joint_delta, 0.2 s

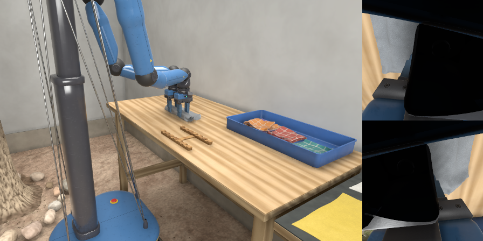R joints -25 11 79 0 -90 -64, 462 -35 25, 0 0 -100, 100 -1 0, 38. L joints -20 9 82 0 -91 -70, 463 75 24, 0 1 -100, -100 1 0, 38. Torso joints 770. Base. Camera -331 -1233 478, 52 79 -32, 84 -54 1

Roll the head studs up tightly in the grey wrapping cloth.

R500499511500490500495 L501498511500492499495 B500500500
